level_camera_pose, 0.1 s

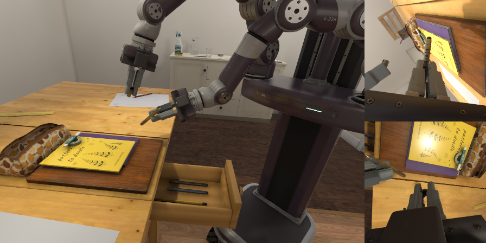R -145 176 571, -26 96 -13, -90 -29 -33, 11. L -74 250 558, -92 33 -20, 38 71 -59, 10. Camera 492, 2 43 90, 100 -6 0
R464544393474596487410471467011 L481563390408533480538571441010

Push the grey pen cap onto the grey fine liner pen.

R469541385476596489416473454000 L482562386405528485530560426000
